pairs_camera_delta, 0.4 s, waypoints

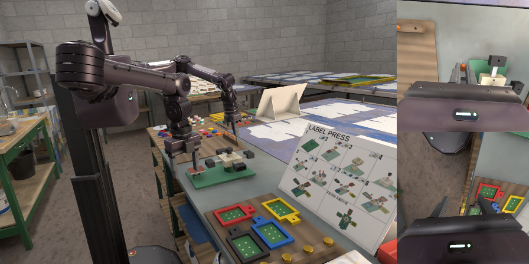R -41 129 836, 9 95 29, 82 -24 53, 70. L 202 7 1343, 23 91 33, 30 26 -92, 13. Base. Camera 575, -9 -95 -29

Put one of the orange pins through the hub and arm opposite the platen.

R: position x=+0 y=+0 z=+0 | L: position x=-17 y=+38 z=-94 rotation rx=-0.5 ry=-0.1 rz=+0.5 grip=-6 | base forward=+0 left=+0 turn_left=+0.0
